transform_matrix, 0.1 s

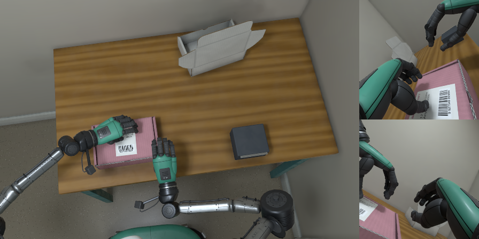R 473 -101 950, 86 6 -51, 51 3 86, 19, tips 15 29 124, 22 64 126, 4 64 125, -13 65 121, -27 66 109. L 535 -1 913, 17 -44 -88, -32 82 -48, 51, tips 11 -11 124, 21 -76 125, 4 -77 125, -12 -78 122, -28 -79 109. Base. Camera 179 -152 2111, 31 -3 -95, -10 -99 0
right matrix: -0.064 0.509 0.858 0.473 0.998 0.030 0.057 -0.101 0.003 0.860 -0.510 0.950; gripper: 0.019; thumb: 0.015 0.029 0.124; index: 0.022 0.064 0.126; middle: 0.004 0.064 0.125; ring: -0.013 0.065 0.121; little: -0.027 0.066 0.109
left matrix: -0.931 -0.320 0.175 0.535 -0.364 0.819 -0.444 -0.001 -0.001 -0.477 -0.879 0.913; gripper: 0.051; thumb: 0.011 -0.011 0.124; index: 0.021 -0.076 0.125; middle: 0.004 -0.077 0.125; ring: -0.012 -0.078 0.122; little: -0.028 -0.079 0.109
base: 0.000 0.000 0.000

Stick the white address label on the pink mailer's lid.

right matrix: -0.062 0.510 0.858 0.493 0.998 0.029 0.055 -0.150 0.003 0.860 -0.511 0.949; gripper: 0.020; thumb: 0.015 0.030 0.125; index: 0.022 0.064 0.125; middle: 0.004 0.063 0.126
left matrix: -0.932 -0.320 0.169 0.532 -0.363 0.819 -0.444 -0.002 0.004 -0.475 -0.880 0.899; gripper: 0.046; thumb: 0.014 -0.015 0.124; index: 0.021 -0.077 0.125; ring: -0.012 -0.077 0.122
